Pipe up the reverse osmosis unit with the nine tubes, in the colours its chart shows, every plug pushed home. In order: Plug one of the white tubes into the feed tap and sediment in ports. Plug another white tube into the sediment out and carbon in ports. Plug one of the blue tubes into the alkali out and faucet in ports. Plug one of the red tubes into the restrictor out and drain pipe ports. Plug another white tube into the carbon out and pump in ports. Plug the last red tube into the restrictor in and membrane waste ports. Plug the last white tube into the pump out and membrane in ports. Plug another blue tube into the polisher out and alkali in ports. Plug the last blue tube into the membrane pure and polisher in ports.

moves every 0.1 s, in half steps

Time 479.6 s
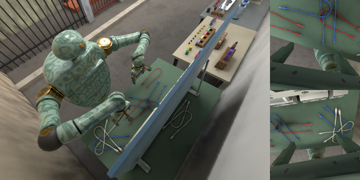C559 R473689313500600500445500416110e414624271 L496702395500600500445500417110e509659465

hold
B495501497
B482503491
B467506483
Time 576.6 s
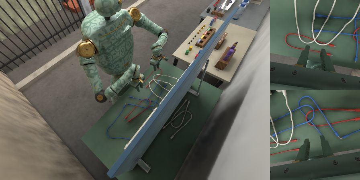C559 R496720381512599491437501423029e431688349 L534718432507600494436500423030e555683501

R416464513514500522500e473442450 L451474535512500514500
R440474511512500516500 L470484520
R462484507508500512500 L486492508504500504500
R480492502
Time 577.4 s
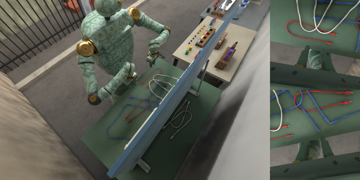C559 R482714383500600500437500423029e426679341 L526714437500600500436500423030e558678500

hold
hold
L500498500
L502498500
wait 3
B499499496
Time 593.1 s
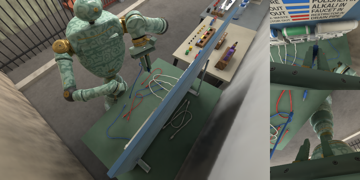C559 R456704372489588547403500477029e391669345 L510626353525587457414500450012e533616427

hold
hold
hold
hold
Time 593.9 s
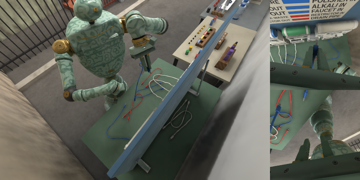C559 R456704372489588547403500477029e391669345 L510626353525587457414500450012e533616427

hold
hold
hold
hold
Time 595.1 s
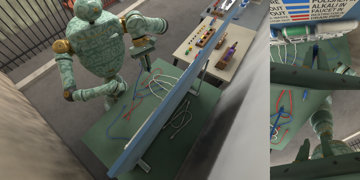C559 R456704372489588547403500477029e391669345 L510626353525587457414500450012e533616427

hold
hold
hold
hold
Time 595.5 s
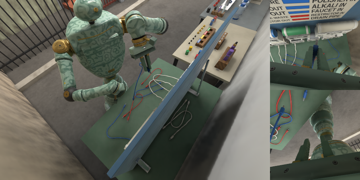C559 R456704372489588547403500477029e391669345 L510626353525587457414500450012e533616427

hold
hold
R504506498502504502500
R512514492504510502510
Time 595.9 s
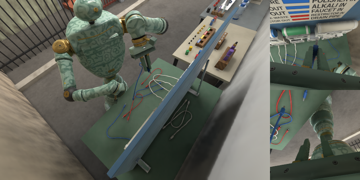C559 R457705372489587547402500478029e391670345 L510626353525587457414500450012e533616427

R524524484510520502500
R534536477514528500500
R544548469518536500500e512544526
R551556465522542500500e519548534
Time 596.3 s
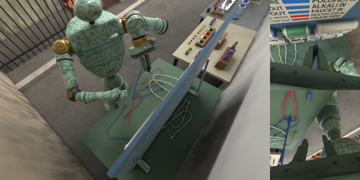C559 R463712367498582557400500497039e394676348 L510626353525587457414500449012e533616427

R553560463522546498500
R553558463522546496500
R547552465518540494500 L498500502
R540544471514534492500
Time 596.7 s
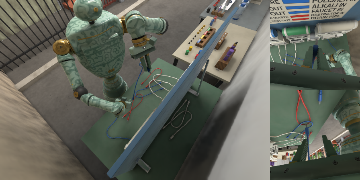C559 R474725360519571567404499528039e399683355 L510626353525587457414500449012e533616427

R528532480510524494500
R518520488506516496500
R510508494
hold
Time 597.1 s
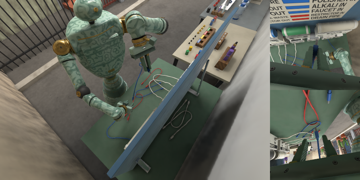C559 R478730357529567568408499539039e402684357 L510626353525587457414500450012e533616427

hold
hold
R500506510496502500500
R504514520494504502500
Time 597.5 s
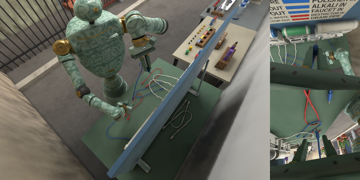C559 R479730357529568567408500540039e401685357 L510626353525587457414500450012e533616427

R507526534488504506500
R509534546484504506500
R511538552486504506500
R513538552490504504500
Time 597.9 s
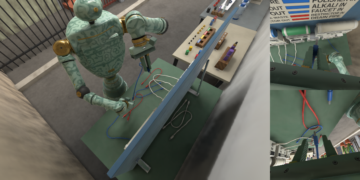C559 R480737366528575560410500543039e398690360 L510626353525587457414500450012e533616427

R515532544494502502500
R515526534
R510518522
R506512514
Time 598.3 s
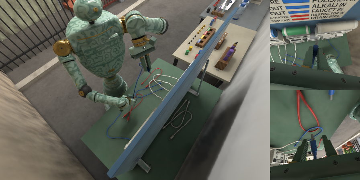C559 R483743373528577557410500543039e400693364 L510626353525587457414500450012e533616427

R502504508
hold
hold
hold
R496496494
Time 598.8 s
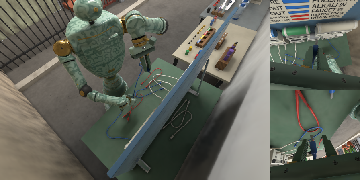C559 R484744374528577557410500544039e400694365 L510626353525587457414500450012e533616427

R494490488
R490480478
R486472470
R481470466
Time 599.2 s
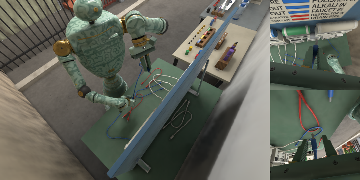C559 R482740370528577557410500544039e398692362 L510626353525587457414500450012e533616427

R481472468
R488478474
R492486484
R496492494
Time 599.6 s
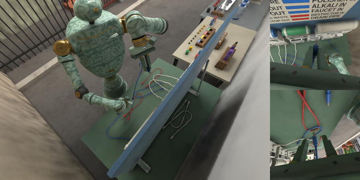C559 R479736364528577557410500544039e396690359 L510626353525587457414500450012e533616427

hold
hold
hold
R502498502502504498500
R504498504508508496500
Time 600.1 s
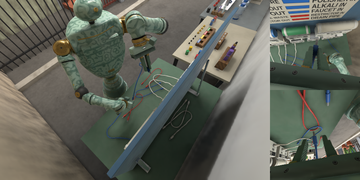C559 R479735364529576558410500545039e396690359 L510626353525587457414500450012e533616427

R506500510510510496500
R510504518510510494500
R514512524508508496500
R516516528e510518522
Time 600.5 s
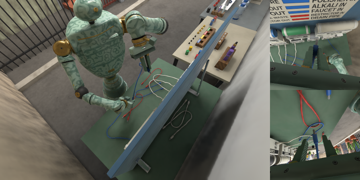C559 R481736367535571560414500551039e395692361 L510626353525587457414500450012e533616427

R514514524
R508510516
hold
R500500504
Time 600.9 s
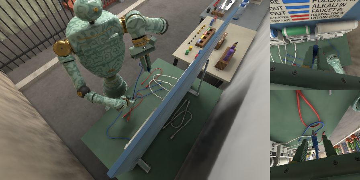C559 R483739371536571561414500551039e397694364 L510626353525587457414500450012e533616427

hold
R500500500
hold
hold
R496494496
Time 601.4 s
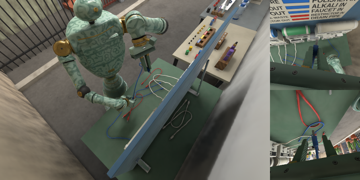C559 R483739371536571561414500551039e397694364 L510626353525587457414500450012e533616427

R492490488
R486484478
R482478470
R477474464
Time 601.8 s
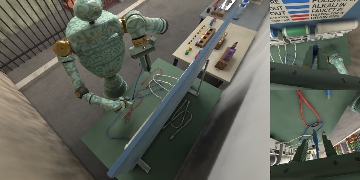C559 R480735365536571561414500551039e395693361 L510626353525587457414500450012e533616427

R479474466
R484480474
R490488484
R496494494
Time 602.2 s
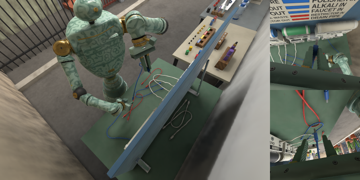C559 R477732360536571561414500551039e392690358 L510626353525587457414500450012e533616427

hold
hold
R502504508500502500500
R508512516
R514520528498504500500
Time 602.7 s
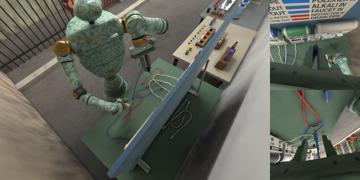C559 R478733362536571560414500552039e393691359 L510626353525587457414500450012e533616427

R519524538498506500500
R521526540
R519522532
R514516524
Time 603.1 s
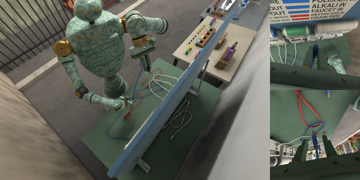C559 R482738369537572559416500554039e394694363 L510626353525587457414500449012e533616427

R510510516
hold
hold
hold
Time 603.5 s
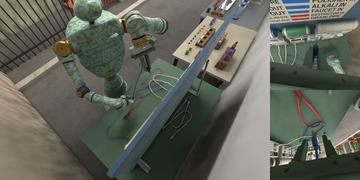C559 R483739371538572559416500554039e395695364 L510626353525587457414500450012e533616427

R500502502
R500506504498500500460
hold
hold
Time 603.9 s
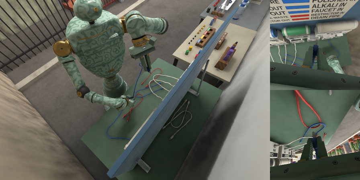C559 R484740372538572558416501554013e395695364 L510626353525587457414500450012e533616427

hold
R500498500 L500500502
R500494498496498502500 L504510508
R498488498492492506500 L510522514
R498480496484484510500 L518544526502498502500
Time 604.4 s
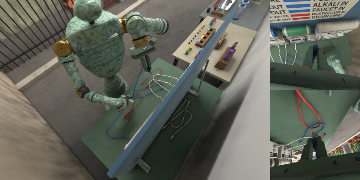C559 R483739371535574557414500552012e396694363 L511628354526586457414500450012e535617428

R498470494476476512500 L527564538
R496462490470468514500 L537582549504500502500
R496456488464466515500 L541592555e551576555
R496454488460464513500 L543598559504500502500
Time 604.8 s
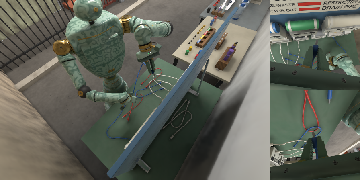C559 R483732369516588545405501532012e403685358 L518645364524587458414500450012e545629438

R496454488460462511500 L543598559
R496454488460462509500 L541598559504500502500
R496452490460464507500e526462492 L541598557506500502500e525574574
R496452488460464503500 L543600557
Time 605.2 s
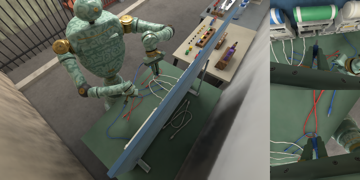C559 R482722366502598519400501505012e409676355 L527666376523589460414500450012e552646453

R496454486460464499500 L543600559504498502500
R496454488460464497500 L541598559
R496454490460464495500 L541596557504500500500
R496454488460464493500 L537588553
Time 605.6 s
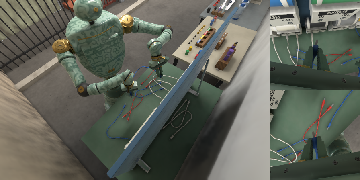C559 R482712363503599490403501478012e410669353 L536688388522590462414500449012e554657472

R496454488462464489500 L531574546502500500500
R498458490466468489500e484498490 L523554532502500502500
R498466492472474488500 L514534520
R498476494482480490500 L506516510
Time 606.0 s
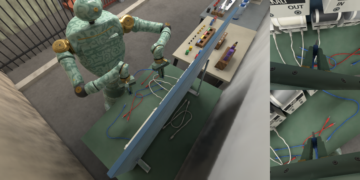C559 R481703361517593467411500455012e407668350 L541700395521591463414500449012e553660483

R498484496488488494500 L502504504
R500492498494494498500
hold
hold
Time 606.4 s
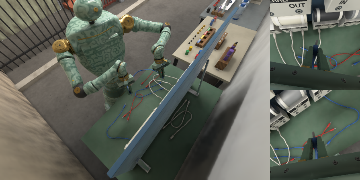C559 R481701360521591463414500450012e406668350 L542701396521591464414500449012e553660484

R498500500
hold
hold
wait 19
B501502505
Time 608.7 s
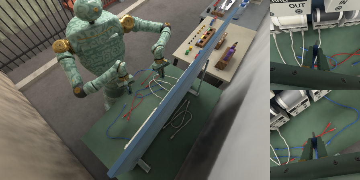C559 R481701360521591463414500450012e406668350 L542701395521591464414500449012e553660484

B503508518
B505516534
B507524549
B509529560
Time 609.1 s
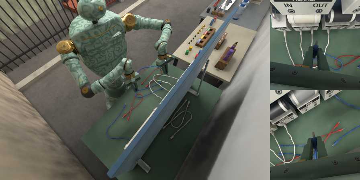C559 R496701367525591466419500442012e422668350 L553701408525591466419500441012e556660498

L502500504 B510532566
B510532567
B509529561
B508524551
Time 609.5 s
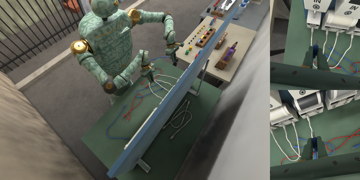C559 R525701388530591471431500428012e455668356 L573701439530591471432499427012e559659527

B506518536
B503509519
hold
L494496496502500498500
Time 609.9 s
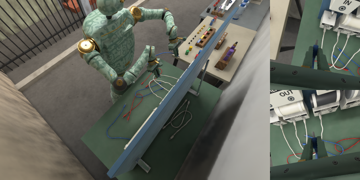C559 R534701396532591473436500423012e467668360 L579701450532591473437499423012e559659537

hold
hold
hold
hold
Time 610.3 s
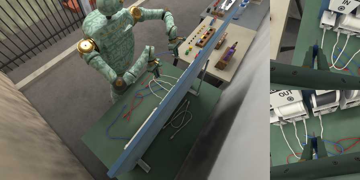C559 R534701396532591473436500423012e467668360 L579701450533591473437500423012e559660537

hold
hold
hold
hold
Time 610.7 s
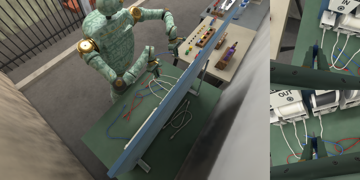C559 R534701396532591473436500423012e467668360 L578701450533591474437500423012e559660536

hold
R512496494500500498500 L506492490498500498500
R526494488498500498500 L516488478496500494500
R546498479496500496500 L527486462492500490500
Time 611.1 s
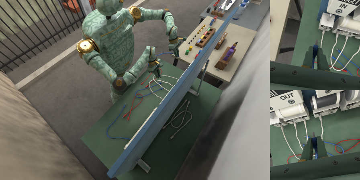C559 R536701394533590472436500423012e468668361 L580700448535590472437500423012e559660535

R560502471496498494500 L537488449490500488500
R560508471496498492500 L541494445490500486500
R554514473 L537504449490500488500
R536516481498500494500 L525510466492502492500
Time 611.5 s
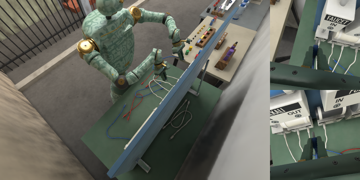C559 R549703388536589470436500423012e470669365 L588699436542584466437500423012e561665527

R520514490 L516512482496502494500
R506506496 L506508494
hold
hold
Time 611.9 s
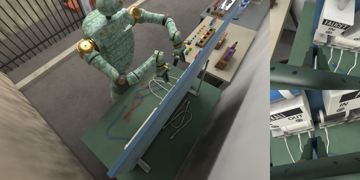C559 R551705387537588470436500423012e470670366 L590701434543583464436500423012e561666525

R500500500
L500500500
hold
hold
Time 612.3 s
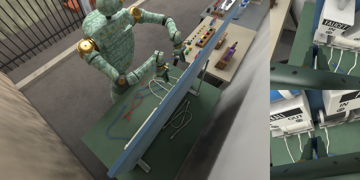C559 R551705387537588470436500423012e471670366 L590701434543583464436500423012e561667525

hold
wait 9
R510504506498500500500 L496504488
R524508510 L494510474
R540512513498500498500 L491518460
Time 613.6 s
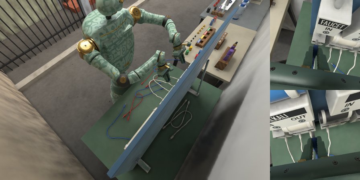C559 R555706388537588469436499423012e472670368 L589703430543583464436500423012e561668522

R548514513498498496500 L493520454500498502500
R542512505498498496500 L501514462
R530504496498500496500 L510506474
R522500490 L514500482
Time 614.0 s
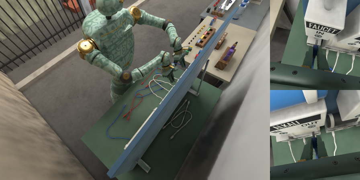C559 R563708389539586468436499423012e477669374 L590705423543583465437500423012e562671514

R518498488 L516498486
R516498486 L516498486
R516498486 L514498488
R514498490 L514500490
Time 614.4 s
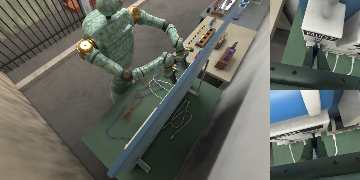C559 R566709386538587468436499423012e478667376 L593705420543583465437500423012e562671511

R512498492 L512500492
L510500494
hold
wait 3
R500498500
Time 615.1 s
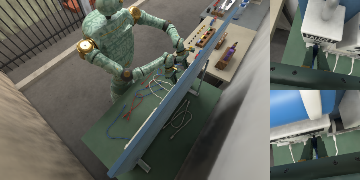C559 R567709385538586468436499423012e479666376 L594705420543583465437500423012e562671510

R498500502500498498510
R498500502500500498508
R498500500500500500500
R498496502
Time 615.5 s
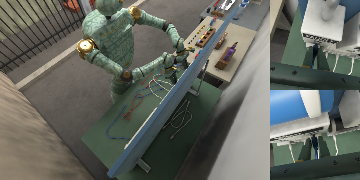C559 R567708386539586468437500423020e479667376 L594705420543583465437500423012e562671510

R496494504
R496494504
R496496502500500502500
hold
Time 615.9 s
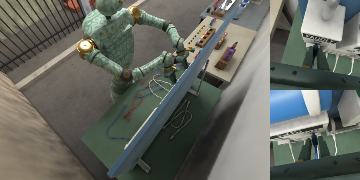C559 R566707386539586468437499423020e478667375 L594705420543583465437500423012e562671510

hold
R500500500
R500500500502500500479
hold
R500500498500500500500
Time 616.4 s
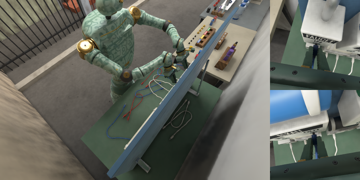C559 R565707386539587468437500423012e478667375 L594705420543583465437500423012e562671510

hold
R504498496500500502500
R510496492504500504500
R516496490504500504500
R520498486502500504500
